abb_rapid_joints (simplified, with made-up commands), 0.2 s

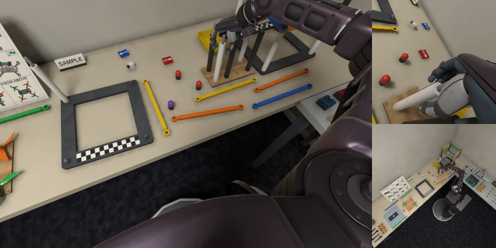R joints 82 69 -85 86 97 -51 -17, 543 -337 922, 1 0 -100, 87 50 0, 34, tips 13 16 105, 20 62 105, 5 63 105, -8 34 55, -18 33 50. Torso joints 624. Base. Head -23 60. Camera 112 -29 1327, 45 -19 -87, -39 -92 0
MoveAbsJ [81.6,69.0,-85.2,85.7,97.1,-50.7,-17.1], v10, fine, tool0;
g_MoveTo 34.2;
Set_thumb [13.0,15.8,104.6];
Set_index [19.7,62.4,105.5];
Set_middle [4.9,62.7,105.2];
Set_ring [-8.4,34.0,55.3];
Set_little [-17.8,33.0,50.0];
Set_torso [623.8];
Set_base [0.0,0.0,0.0];
Set_head [-22.8,60.5];

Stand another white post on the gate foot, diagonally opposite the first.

MoveAbsJ [81.1,68.9,-85.3,85.6,97.0,-50.1,-17.3], v20, fine, tool0;
g_MoveTo 34.5;
Set_thumb [13.0,15.9,104.6];
Set_middle [4.9,63.5,104.5];
Set_ring [-8.5,34.2,54.4];
Set_little [-17.3,32.7,49.7];
Set_base [0.1,0.1,0.0];
